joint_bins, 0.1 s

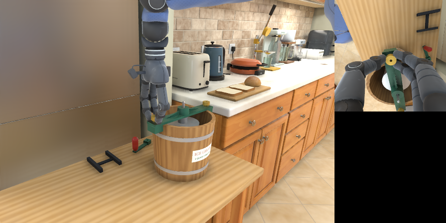R joints -11 122 12 109 -78 29 158, 586 -620 241, -1 0 -100, 77 -64 -1, 15, tips 0 -21 176, 15 16 177, -15 18 178. Torso joints 492. Base. Camera 290 39 513, 34 -88 -34, -93 -37 2

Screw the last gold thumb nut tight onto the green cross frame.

129 131 124 128 132 130 124 3 128 125 129 128 130 128 128 131 129 128 128 128 128
